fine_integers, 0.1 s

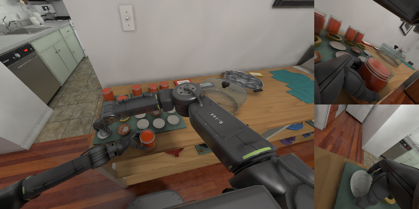R 468 203 787, 0 0 -100, 42 91 0, 43, tips 13 1 104, 13 77 106, 5 36 57, -8 34 51, -18 33 46. L 367 -12 808, -24 -92 -29, -97 26 0, 64, tips 13 -3 105, 18 -78 106, 3 -79 105, -10 -78 102, -23 -76 91. Base. Head -11 45. Camera 133 -14 1280, 69 -14 -71, -19 -98 0
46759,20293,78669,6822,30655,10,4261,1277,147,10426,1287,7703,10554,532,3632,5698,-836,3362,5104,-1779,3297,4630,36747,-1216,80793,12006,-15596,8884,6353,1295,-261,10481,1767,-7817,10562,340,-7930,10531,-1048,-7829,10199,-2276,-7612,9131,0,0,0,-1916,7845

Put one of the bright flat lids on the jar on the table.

46731,20253,79038,6823,30656,10,2767,1292,804,10513,1309,7075,10601,531,3631,5657,-846,3377,5100,-1769,3291,4565,36737,-1214,80763,12008,-15583,8866,4871,1301,-3762,9885,1663,-5971,10546,346,-6861,10421,-1034,-7195,10234,-2266,-7610,9136,2,11,1,-1912,7845
